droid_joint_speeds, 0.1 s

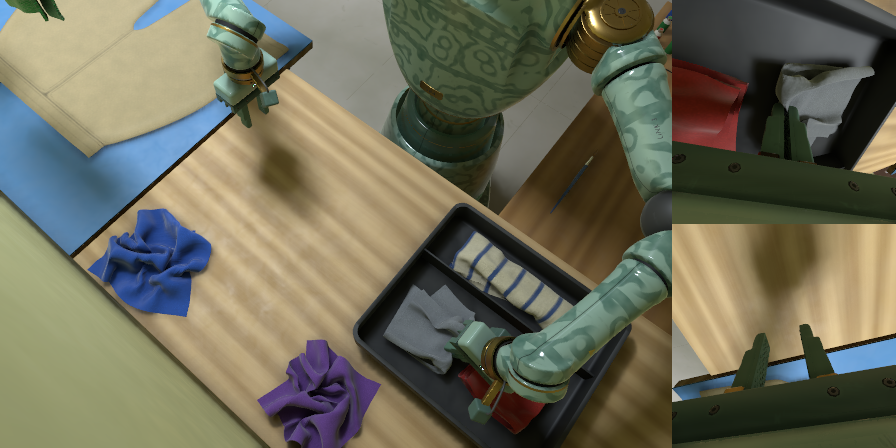R joints 101 47 -86 112 125 -111 14, 489 -197 102, 0 2 -100, 100 -4 0, 34. L joints 92 55 -88 68 139 -91 34, 587 357 33, -1 -43 -90, -1 -90 43, 3. Torso joints 214. Base. Camera 856 304 933, -32 -26 -91, -65 76 1

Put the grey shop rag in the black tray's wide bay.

[0.00, 0.00, 0.00, 0.00, 0.00, 0.00, 0.00, 0.69, 0.15, -0.04, -0.36, -0.15, 0.15, 0.17, -0.25, 1.00, -0.001, 0.000, 0.000, 0.00]
